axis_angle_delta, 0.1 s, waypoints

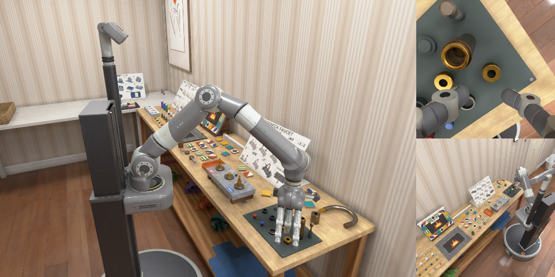R 594 -272 82, -3 -2 -100, -43 -90 3, 39, tips 0 -33 175, 30 125 157, 0 30 178, -30 124 157. Base. Camera 159 -1099 822, 14 91 -39, 99 -16 -1

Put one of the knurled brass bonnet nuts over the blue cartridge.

position: 0.4 -1.3 -0.8; rotation: -0.49 -0.87 0.03 0.8; gripper: 4.0; thumb: 0.0 -0.1 0.0; index: 0.0 0.0 0.0; middle: 0.0 0.0 0.0; ring: 0.0 0.0 0.0
base: 0.0 0.0 0.0
